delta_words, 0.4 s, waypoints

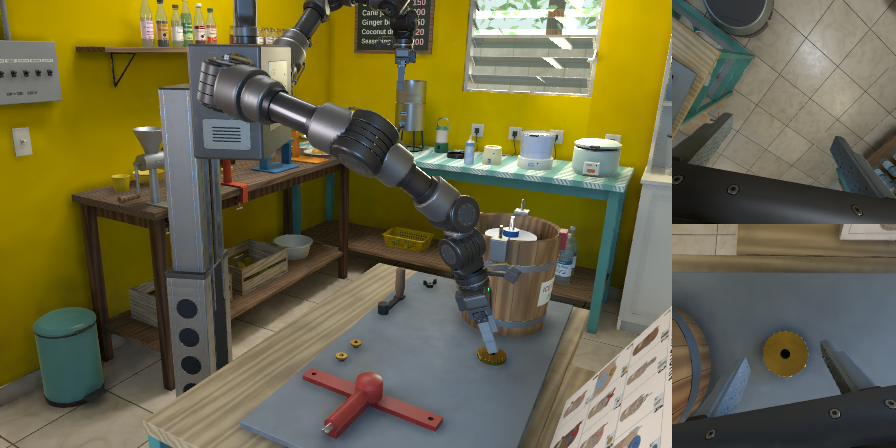R 338 575 1052, 36 93 -9, -26 1 -97, 80. L 221 114 1930, 0 100 0, 12 0 99, 110. Base. Camera 640, 0 30 95, 100 -1 0

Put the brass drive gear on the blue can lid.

R down 35 away 1 tipaway 0 L right 0 B500500500
